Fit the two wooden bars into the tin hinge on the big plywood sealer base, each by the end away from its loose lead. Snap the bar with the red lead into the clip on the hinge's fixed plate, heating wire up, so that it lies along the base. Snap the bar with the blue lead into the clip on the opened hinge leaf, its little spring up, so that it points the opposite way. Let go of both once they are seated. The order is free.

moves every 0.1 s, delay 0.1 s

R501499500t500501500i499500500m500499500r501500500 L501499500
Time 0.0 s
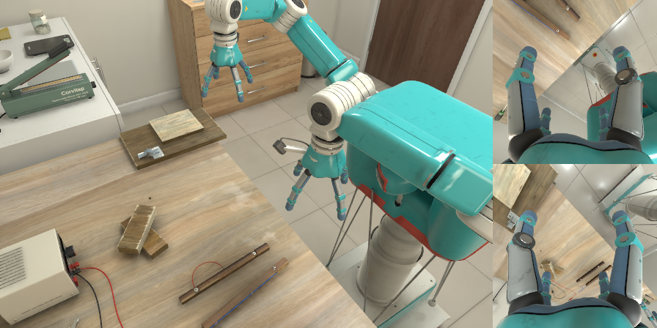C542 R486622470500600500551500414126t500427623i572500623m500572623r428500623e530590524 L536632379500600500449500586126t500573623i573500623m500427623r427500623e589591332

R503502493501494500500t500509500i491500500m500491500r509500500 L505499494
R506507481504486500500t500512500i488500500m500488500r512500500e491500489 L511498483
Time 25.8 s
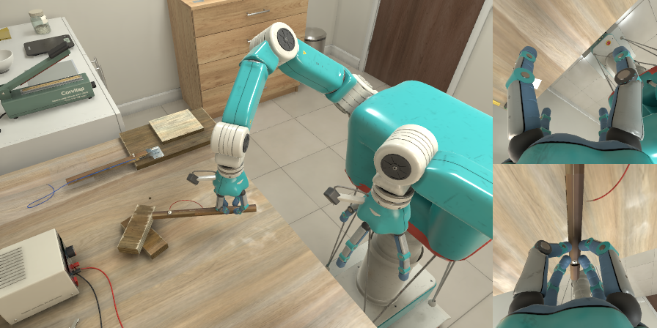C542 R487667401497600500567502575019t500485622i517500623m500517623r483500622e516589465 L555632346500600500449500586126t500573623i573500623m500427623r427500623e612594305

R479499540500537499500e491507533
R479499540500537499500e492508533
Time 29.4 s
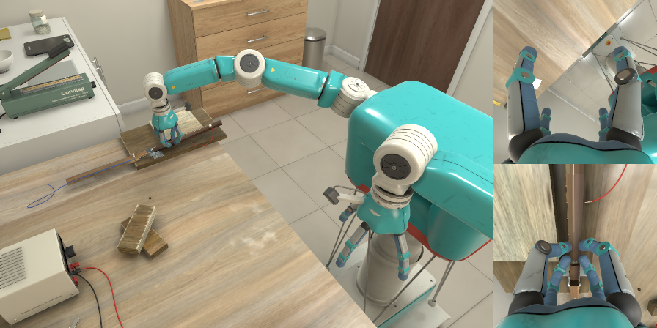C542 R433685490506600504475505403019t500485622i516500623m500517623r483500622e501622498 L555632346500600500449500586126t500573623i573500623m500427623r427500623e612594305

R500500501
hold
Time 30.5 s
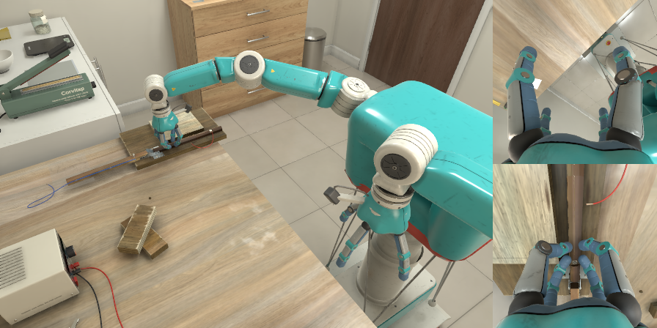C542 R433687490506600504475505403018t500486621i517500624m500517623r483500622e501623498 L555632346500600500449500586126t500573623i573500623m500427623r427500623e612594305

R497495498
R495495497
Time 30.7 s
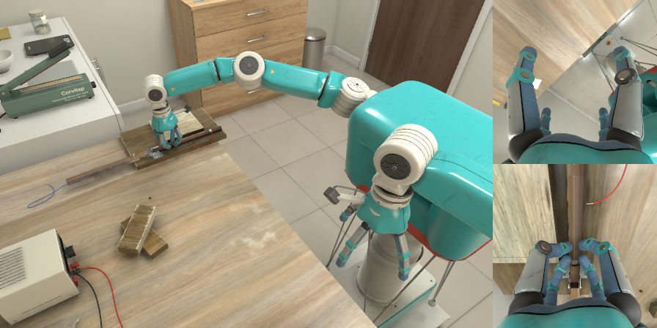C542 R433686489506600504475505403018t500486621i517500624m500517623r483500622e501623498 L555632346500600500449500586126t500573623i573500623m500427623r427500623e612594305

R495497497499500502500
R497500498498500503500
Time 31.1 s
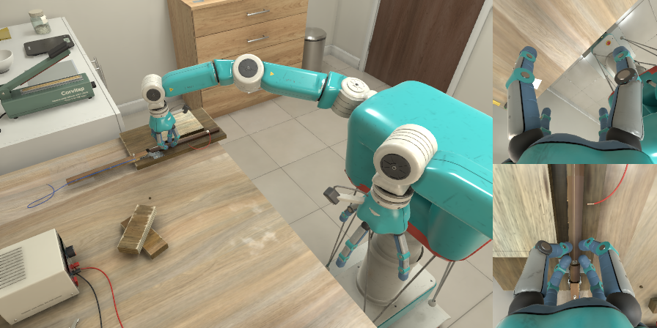C542 R431686488504600502475503403018t500486621i517500624m500517623r483500622e500625496 L555632346500600500449500586126t500573623i573500623m500427623r427500623e612594305

R500501500498500503500r534500472
R500501500t500518489i470500478m500471479r527500481
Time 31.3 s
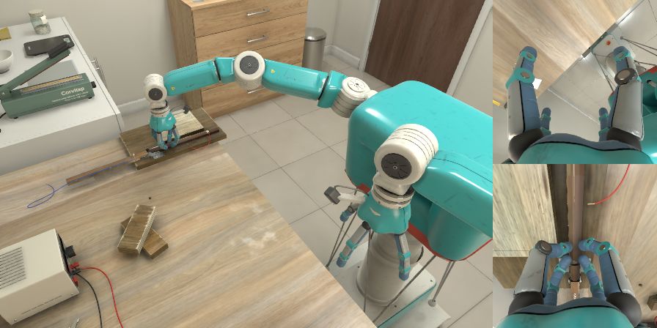C542 R430686488501600501475501403018t500486621i517500624m500517623r483500622e501623498 L555632346500600500449500586126t500573623i573500623m500427623r427500623e612594305

Rt500503498i489500493m500490494r509500495
Rt500491502i505500499m500505500r494500501
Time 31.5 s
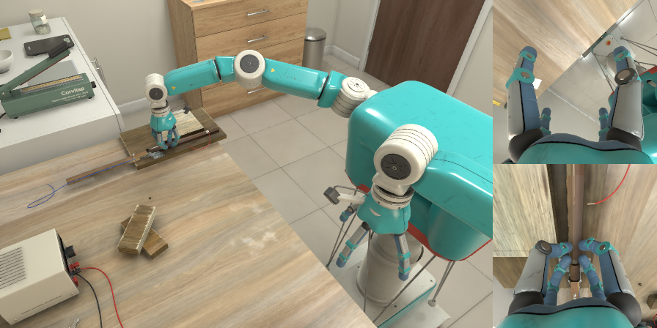C542 R430686488501600500475500403018t500486621i517500624m500517623r483500622e501623499 L555632346500600500449500586126t500573623i573500623m500427623r427500623e612594305

Rt500489502i508500500m500508500r492500501
Rt500489502i509500501m500509501r491500502
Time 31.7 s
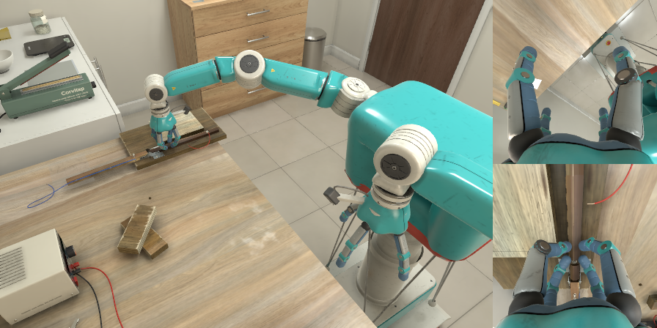C542 R430687488501600500475500403023t500482622i518500622m500518622r481500622e501623499 L555632346500600500449500586126t500573623i573500623m500427623r427500623e612594305

R500498501500500501500t500495501r494500501
R501498501t500499500i502500500m500502500r498500500
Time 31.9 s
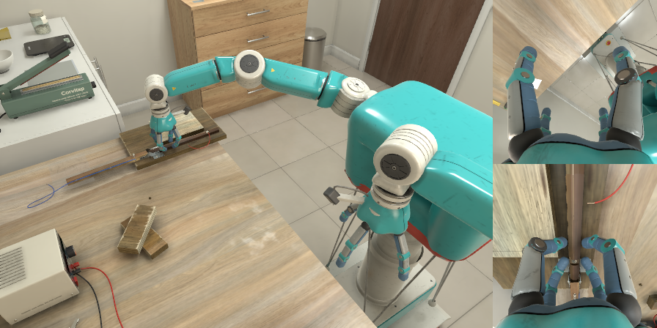C542 R430687488500600500475500403036t500475623i524500623m500524623r476500623e501623499 L555632346500600500449500586126t500573623i573500623m500427623r427500623e612594305

Rt500501500
R501496500i499500500m500499500r501500500
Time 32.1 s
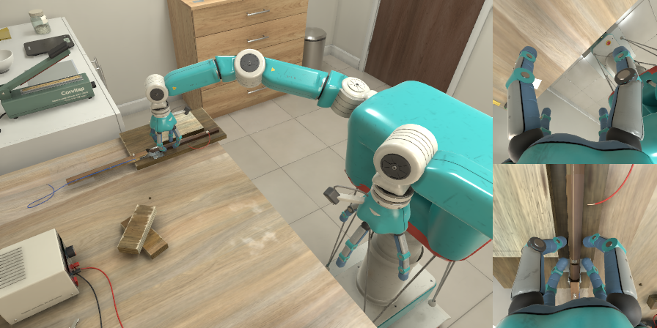C542 R430687488500600500475500403037t500474623i525500623m500525623r475500623e501623500 L555632346500600500449500586126t500573623i573500623m500427623r427500623e612594305

R500493500
R499489499499500501500
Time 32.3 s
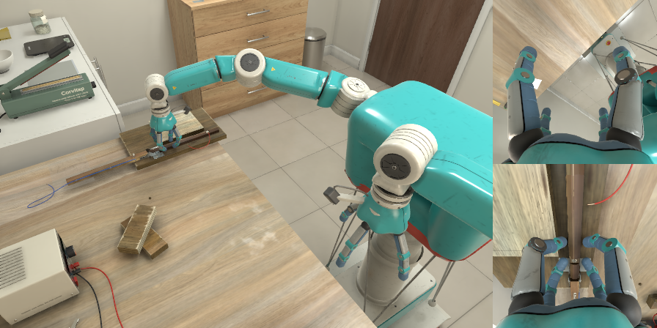C542 R430686488500600500475500403036t500475623i525500623m500525623r475500623e501622500 L555632346500600500449500586126t500573623i573500623m500427623r427500623e612594305

R497486498498500503500
R493486496497500505500
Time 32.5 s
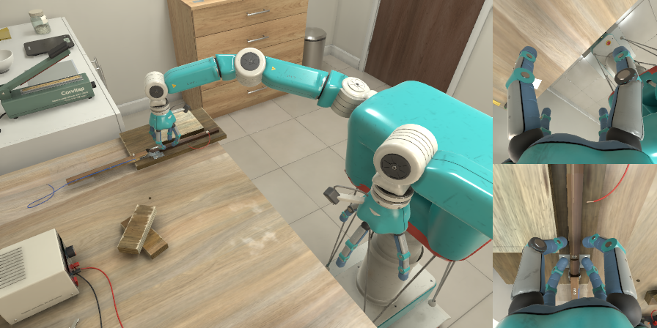C542 R430684488499600499475499403036t500475623i525500623m500525623r475500623e502622500 L555632346500600500449500586126t500573623i573500623m500427623r427500623e612594305

R489488493496500508500t500505500i495500500m500496500r504500500
R487491492495500509500m500495500r505500500
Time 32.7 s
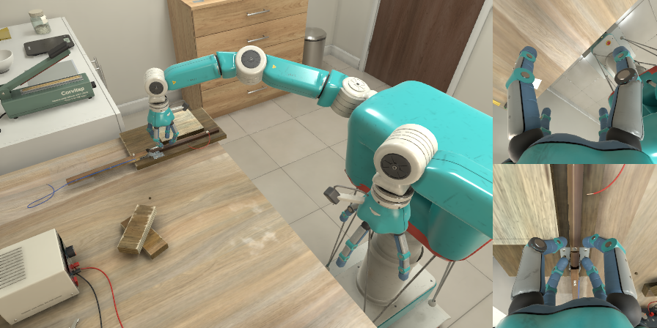C542 R427681486494600496475495403035t500475623i524500623m500524623r475500623e502620500 L555632346500600500449500586126t500573623i573500623m500427623r427500623e612594305

R488494493494500509500t500506500i494500500m500495500r505500500
R490497494495500507500t500506500i494500500m500494500r506500500
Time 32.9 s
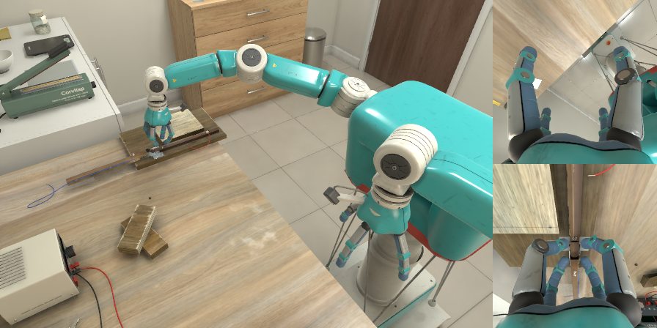C542 R424679484487599493476490403028t500480623i521500623m500521623r479500623e502620501 L555632346500600500449500586126t500573623i573500623m500427623r427500623e612594305

R492499495497500505500t500506500i494500500m500494500r505500500
R495500496498500504500t500506500i494500500m500494500r506500500
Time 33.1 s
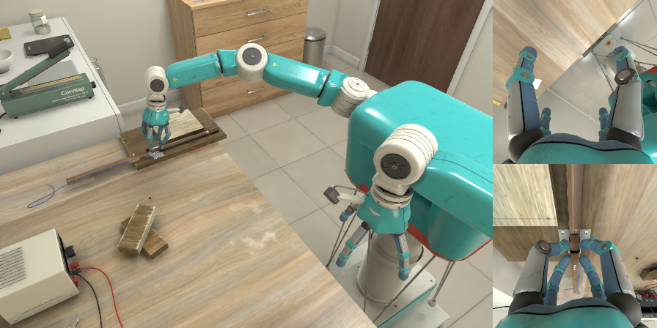C542 R422679483482598489476485404022t500483623i518500624m500518624r482500623e503619502 L555632346500600500449500586126t500573623i573500623m500427623r427500623e612594305

R497500498498500503500t500506500i494500500m500494500r506500500
R499501500t500506500i494500500m500494500r506500500
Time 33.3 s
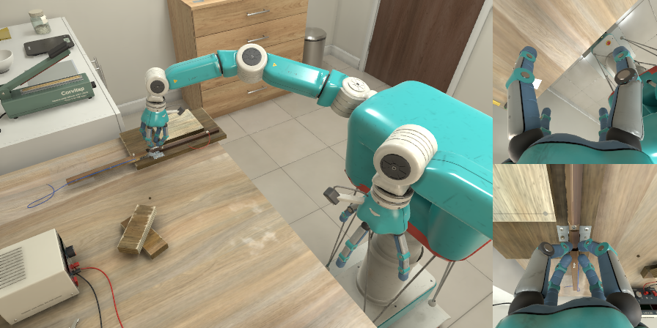C542 R421680482480597488477483404015t500487624i514500624m500515624r485500624e503620502 L555632346500600500449500586126t500573623i573500623m500427623r427500623e612594305

R500502500t500506500i494500500m500494500r506500500
R501502500t500506499i493500499m500494499r506500499
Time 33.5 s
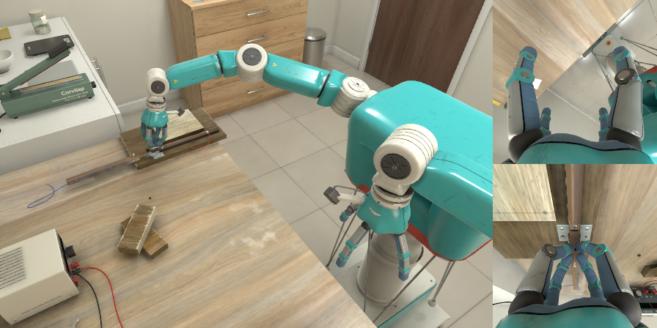C542 R421680482479597487477483404007t500491624i511500624m500512624r488500624e503620502 L555632346500600500449500586126t500573623i573500623m500427623r427500623e612594305

R501502500t500506499i493500499m500493499r506500499
R501503501i494500499m500494499r506500499
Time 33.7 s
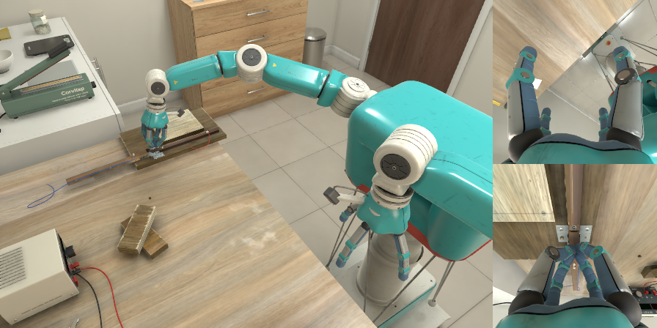C542 R421681482479597487477482404002t500493624i508500624m500509624r491500624e503620503 L555632346500600500449500586126t500573623i573500623m500427623r427500623e612594305

R500505501t500502499i496500498m500497499r504500499
R501507500t500506497i491500495m500493496r508500496
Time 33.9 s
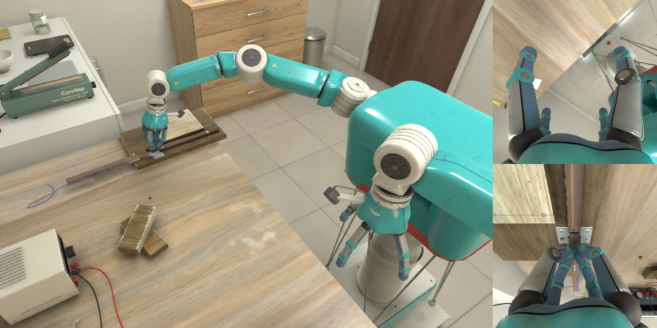C542 R421682482479597487477482404000t500494624i508500625m500507624r491500624e503621503 L555632346500600500449500586126t500573623i573500623m500427623r427500623e612594305

R501508500m500492496
R501509501i491500496
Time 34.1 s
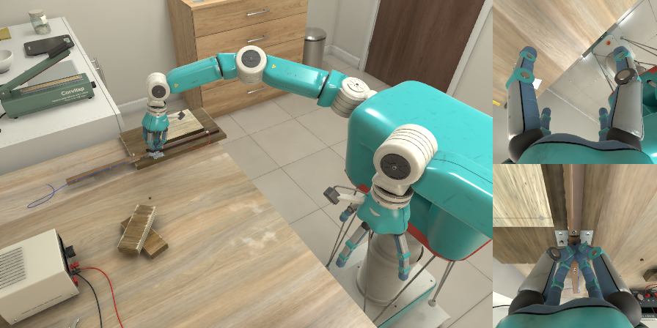C542 R421684482479597487477482404000t500494624i508500624m500507624r492500624e502622503 L555632346500600500449500586126t500573623i573500623m500427623r427500623e612594305

R500511501t500510494i484500491m500486492r514500492
R500515501t500520486i470500478m500472479r528500479
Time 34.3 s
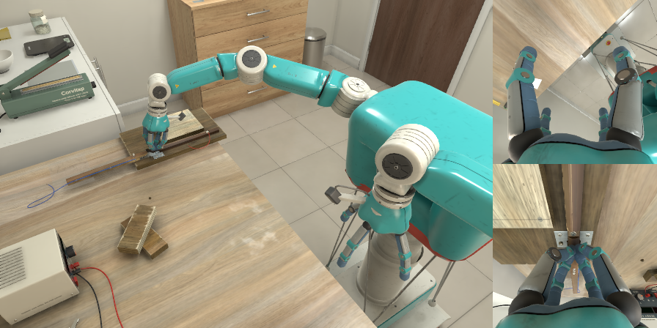C542 R421684482478597487477482404000t500495624i507500624m500507624r492500624e502622503 L556631346500600500449500586126t500573623i573500623m500427623r427500623e612594305

R500517501t500528477i461500462m500463463r538500463
R500517502t500528476i461500461m500463462r538500462
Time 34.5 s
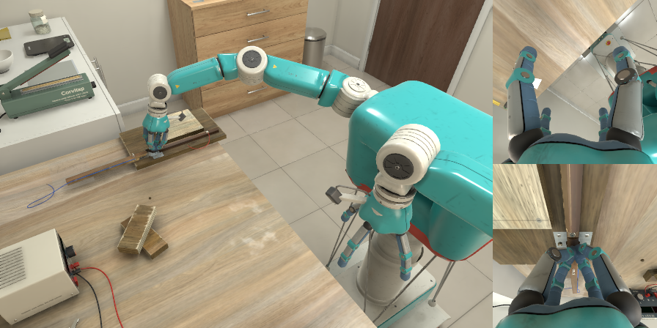C542 R421685482478597486477481404000t500496622i506500623m500505623r493500623e502622503 L556632346500600500449500586126t500573623i573500623m500427623r427500623e612594305

Rt500527478r537500463
Ri461500462m500464463
hold
R499514503
R499509503
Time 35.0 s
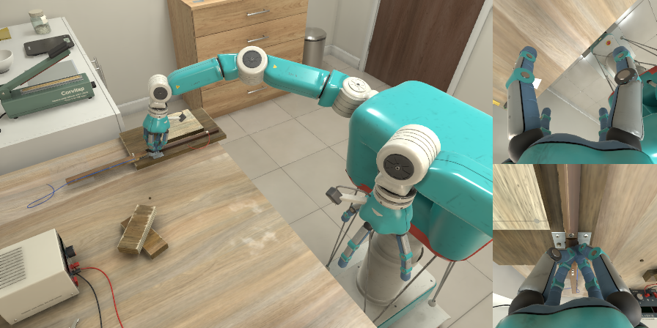C542 R421685481478597486477481405000t500497622i506500623m500505623r494500623e502623503 L556632346500600500449500586126t500573623i573500623m500427623r427500623e612595305

R499504503
R499498503
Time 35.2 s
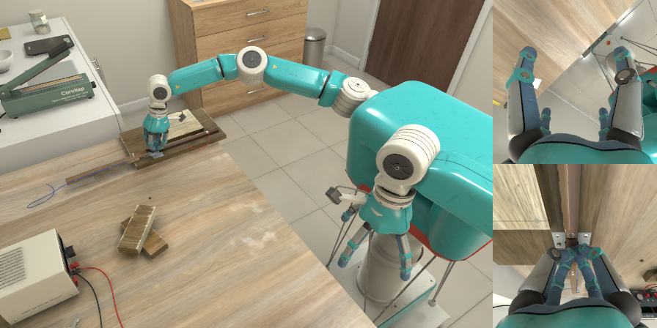C542 R421685481478597486477481404000t500497622i506500623m500505623r494500623e502622503 L556632346500600500449500586126t500573623i573500623m500427623r427500623e612595305

R500492503t500526478i462500462m500464464r536500464
R501481503t500516487i472500476m500475477r526500477
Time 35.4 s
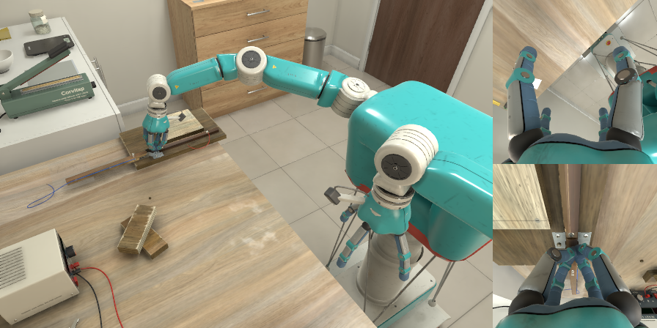C542 R421685482479597487477482404000t500497622i506500624m500505623r494500623e502622503 L555632346500600500449500586126t500573623i573500623m500427623r427500623e612595305

R503470502t500495497i498500493m500500494r502500494
R508462505t500483500i518500499m500519500r482500500
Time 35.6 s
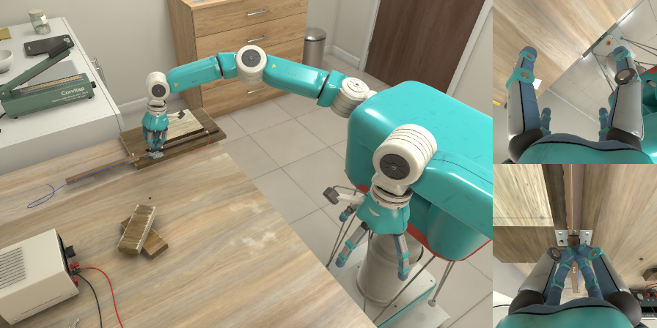C542 R421682482479597487477483404000t500496623i506500624m500505623r494500623e503621503 L555632346500600500449500586126t500573623i573500623m500427623r427500623e612594305

R514457509t500480501i520500500m500521501r480500501e513474515
R519460511t500483502i517500502m500518503e516473519
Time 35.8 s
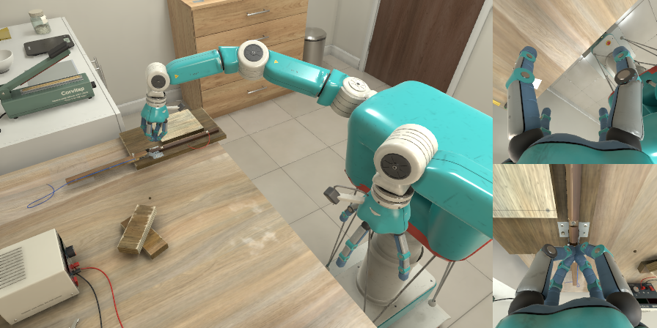C542 R422674483479597487477483404005t500490621i510500621m500509620r490500621e504617505 L555632346500600500449500586126t500573623i573500623m500427623r427500623e612594305

R520466511t500491501e516480521
R517475510
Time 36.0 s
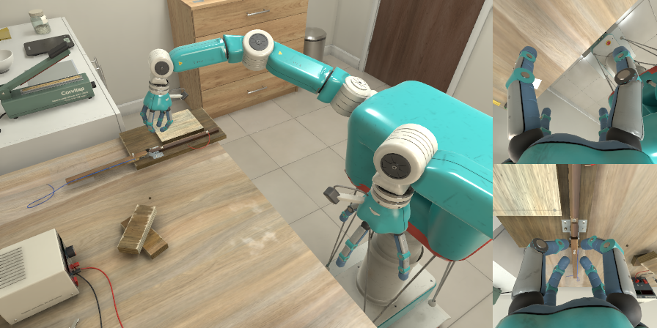C542 R426664485479597487477482404033t500477623i523500622m500523622r477500623e508610509 L555632346500600500449500586126t500573623i573500623m500427623r427500623e612594305

R512483508
R507491505
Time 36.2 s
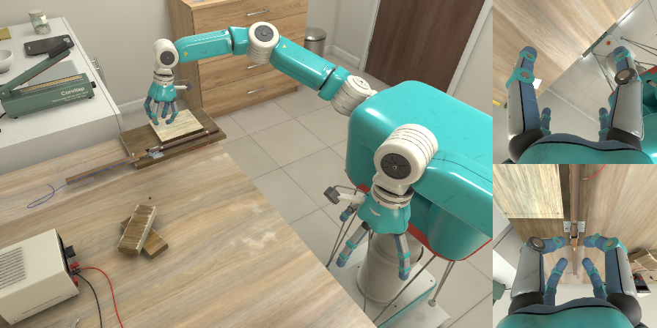C542 R430659487479597487477482404039t500474623i526500623m500526623r474500623e511607513 L555632346500600500449500586126t500573623i573500623m500427623r427500623e612594305

hold
R501499500
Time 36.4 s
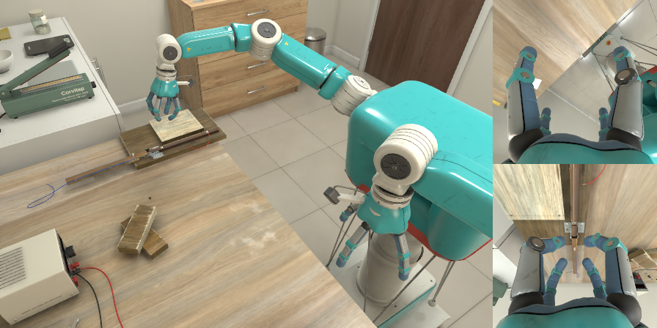C542 R431657489479597487477482404040t500473623i526500623m500527623r473500623e512607515 L555632346500600500449500586126t500573623i573500623m500427623r427500623e612594305

hold
hold
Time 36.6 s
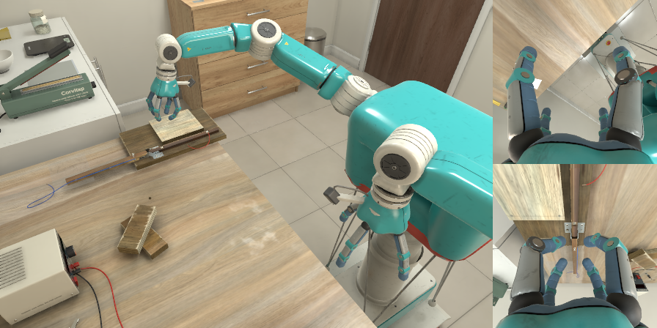C542 R431657489479597487477482404040t500473623i526500623m500527623r473500623e512607515 L555632346500600500449500586126t500573623i573500623m500427623r427500623e612594305

hold
hold
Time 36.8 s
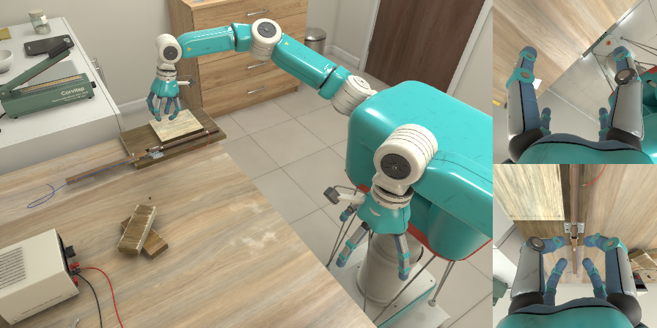C542 R431657488479597487477483404040t500473623i526500623m500527623r473500623e512607515 L555632346500600500449500586126t500573623i573500623m500427623r427500623e612594305

hold
hold
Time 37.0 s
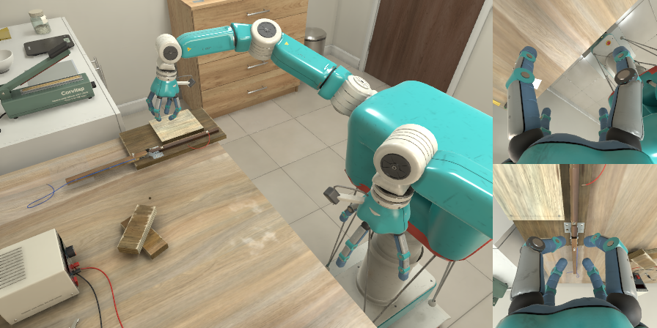C542 R431657488479597487477483404040t500473623i526500623m500527623r473500623e512607515 L555632346500600500449500586126t500573623i573500623m500427623r427500623e612594305

hold
hold
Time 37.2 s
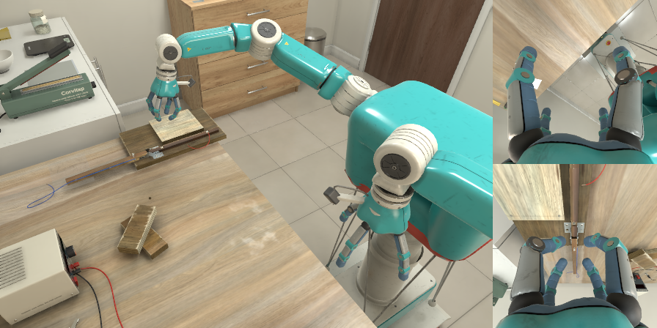C542 R431657488479597487477483404040t500473623i526500623m500527623r473500623e512607515 L555632346500600500449500586126t500573623i573500623m500427623r427500623e612594305

done
